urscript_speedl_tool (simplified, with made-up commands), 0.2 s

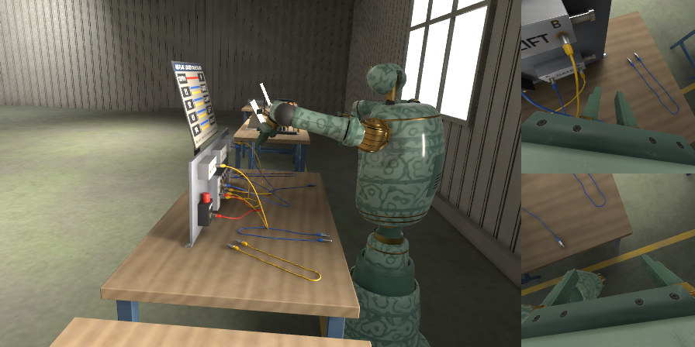R 450 361 1992, -40 91 9, 20 0 98, 110. L 7 340 1777, -44 82 36, 64 0 77, 25. Base. Camera 1429, 1 27 96, 100 -4 0

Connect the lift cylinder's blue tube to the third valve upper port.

right: speedl(in_tool([0.000, 0.000, 0.000, 0.00, 0.00, 0.00]), a=5)
right: rq_move(0)
left: speedl(in_tool([-0.075, 0.076, 0.016, -0.37, 0.00, 0.57]), a=5)
left: rq_move(196)
set_base([0.000, 0.000, 0.00])
